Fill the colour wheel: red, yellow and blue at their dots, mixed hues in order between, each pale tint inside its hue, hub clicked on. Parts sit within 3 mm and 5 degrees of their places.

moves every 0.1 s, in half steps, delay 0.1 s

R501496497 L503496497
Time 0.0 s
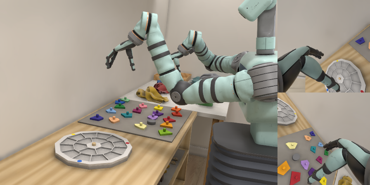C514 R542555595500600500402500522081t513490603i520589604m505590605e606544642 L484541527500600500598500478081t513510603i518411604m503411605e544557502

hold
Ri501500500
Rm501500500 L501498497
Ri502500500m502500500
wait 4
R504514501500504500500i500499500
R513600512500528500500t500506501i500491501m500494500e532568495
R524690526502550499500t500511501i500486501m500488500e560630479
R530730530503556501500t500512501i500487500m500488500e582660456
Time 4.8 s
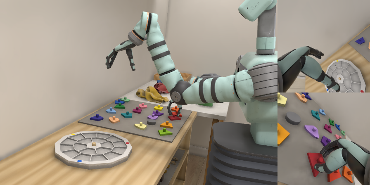C514 R555614613500600500416500554030t513519604i520561605m505561605e641570635 L484541527500600500598500478081t513510603i518411604m503411605e544557502

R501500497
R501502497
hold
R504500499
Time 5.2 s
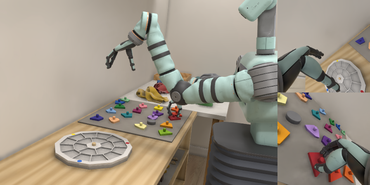C514 R555615613500600500416500554030t513519604i520561605m505561605e642570635 L484541527500600500598500478081t513510603i518411604m503411605e544557502

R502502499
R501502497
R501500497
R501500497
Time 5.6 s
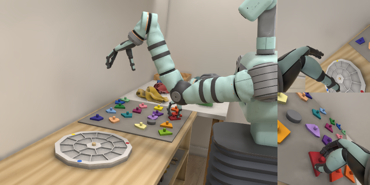C514 R555616613500600500416500554030t513519604i520561605m505561605e642571635 L484541527500600500598500478081t513510603i518411604m503411605e544557502

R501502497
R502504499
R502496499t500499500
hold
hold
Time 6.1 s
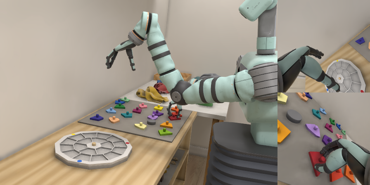C514 R555616613500600500416500554030t513518604i520561605m505561605e642571635 L484541527500600500598500478081t513510603i518411604m503411605e544557502

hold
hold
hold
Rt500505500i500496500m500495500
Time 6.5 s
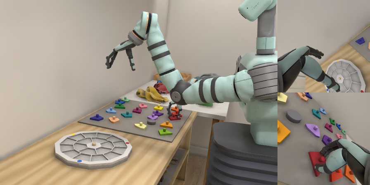C514 R555616613500600500416500554030t513518604i520561605m505561605e642571635 L484541527500600500598500478081t513510603i518411604m503411605e544557502

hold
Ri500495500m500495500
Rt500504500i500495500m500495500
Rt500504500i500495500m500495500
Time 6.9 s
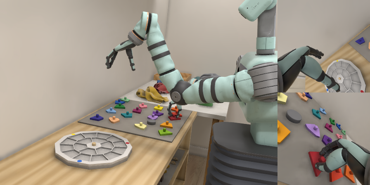C514 R555616613500600500416500554021t513522604i520556605m505555605e642571635 L484541527500600500598500478081t513510603i518411604m503411605e544557502

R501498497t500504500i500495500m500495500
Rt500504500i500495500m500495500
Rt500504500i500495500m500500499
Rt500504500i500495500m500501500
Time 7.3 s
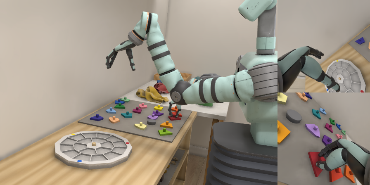C514 R555616613500600500416500554011t513527604i520550605m505551606e642571635 L484541527500600500598500478081t513510603i518411604m503411605e544557502

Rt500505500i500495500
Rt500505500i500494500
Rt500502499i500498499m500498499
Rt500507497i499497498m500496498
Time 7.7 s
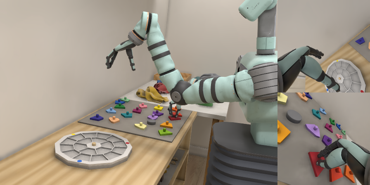C514 R555615613500600500416500554007t513529605i521546606m505553606e642571635 L484541527500600500598500478081t513510603i518411604m503411605e544557502

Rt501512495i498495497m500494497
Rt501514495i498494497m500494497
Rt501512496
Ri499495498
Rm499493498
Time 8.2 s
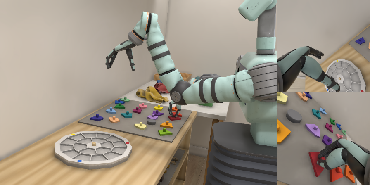C514 R555616613500600500416500554004t513531604i520544605m506551605e642571635 L484541527500600500598500478081t513510603i518411604m503411605e544557502

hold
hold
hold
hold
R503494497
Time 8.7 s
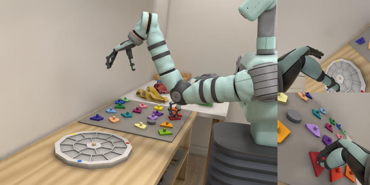C514 R555616613500600500416500554003t513531604i520543604m505551605e642571635 L484541527500600500598500478081t513510603i518411604m503411605e544557502

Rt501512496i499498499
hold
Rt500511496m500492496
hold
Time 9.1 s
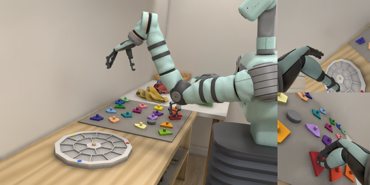C514 R556615613500600500416500554003t513532604i520543604m504552606e642571635 L484541527500600500598500478081t513510603i518411604m503411605e544557502

Rt500508497m500493497
Rt500503499i500499500m500498499
R501494497t500499500i500501500m500501500
Rt500499500i500502500m500501500
